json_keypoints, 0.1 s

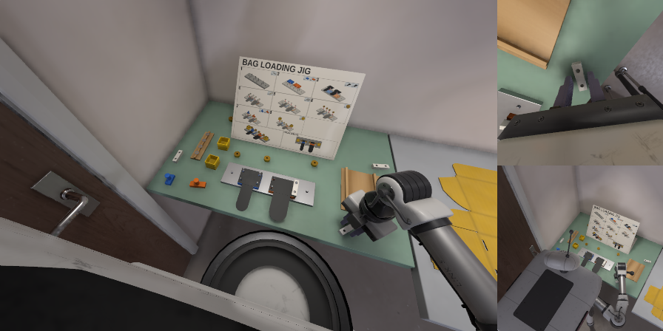R 485 -216 844, -1 0 -100, -76 -65 1, 28. Base. Camera 241 20 1378, 57 16 -81, 27 -96 0
{"arm": {"points": [486.3, -216.3, 963.8, 503.3, -200.7, 843.6, 467.3, -232.0, 843.9]}, "base": [0.0, 0.0, 0.000]}

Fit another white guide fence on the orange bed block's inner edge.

{"arm": {"points": [486.2, -216.2, 954.8, 503.3, -200.7, 834.6, 467.3, -232.0, 834.9]}, "base": [0.0, -0.3, 0.000]}
